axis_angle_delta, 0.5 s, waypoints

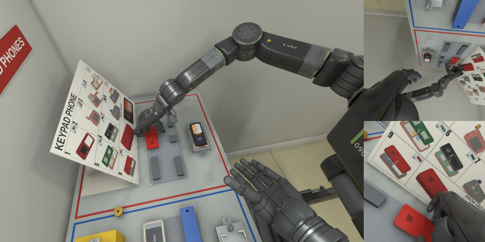R 650 -268 872, 0 0 -100, 99 15 0, 32, tips 15 15 108, 16 79 109, 6 44 74, -10 40 66, -21 39 60. L 431 32 1125, 69 -70 17, 33 52 79, 96, tips 15 25 116, 21 -117 117, 4 -119 118, -13 -119 114, -27 -113 96. Base. Camera 526 195 1470, -1 -67 -74, -100 4 -3

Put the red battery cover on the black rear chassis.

right position: -0.2 0.0 -1.5; rotation: -0.10 0.12 0.99 0.5; gripper: 3.2; thumb: 0.0 -0.1 0.0; index: 0.0 0.0 0.0; middle: -0.1 0.0 0.0; ring: 0.0 0.0 0.0; little: 0.0 0.0 0.0
left position: 0.0 0.0 0.0; thumb: -0.1 0.1 0.0; middle: 0.0 0.0 0.0; ring: 0.0 0.1 0.0; little: -0.1 -0.3 -0.3
base: 0.0 0.0 0.0
